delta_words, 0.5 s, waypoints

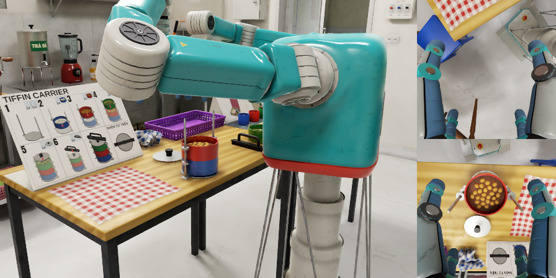R -21 210 1177, 1 100 -3, -99 1 -13, 126, tips 0 -73 123, 72 0 123, 0 73 123, -73 0 123. L -111 145 839, 0 100 1, 40 -1 92, 126, tips 0 73 123, 73 0 123, 0 -73 123, -73 0 123. Base. Camera 469, 0 29 96, 100 0 0

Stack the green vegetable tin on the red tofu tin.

R right 100 down 33 away 147 ccw 30t500500500i499500500m500500500r500500500 L right 0 B500500500
